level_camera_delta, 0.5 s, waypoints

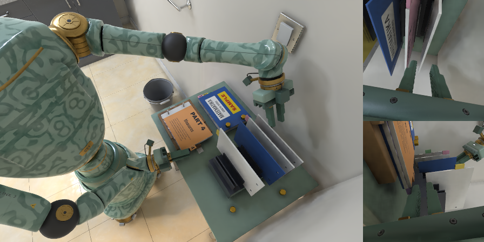R -40 701 285, 97 -3 25, -5 -100 9, 12. L 260 538 321, 25 84 -48, 88 0 47, 26. Base. Camera 750, -7 85 53, 100 8 0

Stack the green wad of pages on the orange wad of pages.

R485447496 L500567500 B500500500
